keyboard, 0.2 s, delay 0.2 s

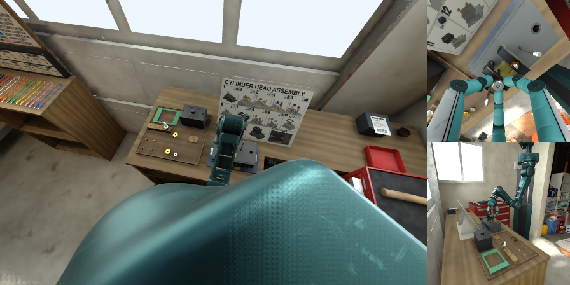R 55 643 358, 0 100 0, 1 0 -100, 23, tips 0 -21 152, 17 10 151, -16 9 151. Base. Head -39 61. Camera 1650, 0 88 48, 100 0 0

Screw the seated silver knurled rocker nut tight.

> q18 z3 index 1 0 0 middle -1 1 0
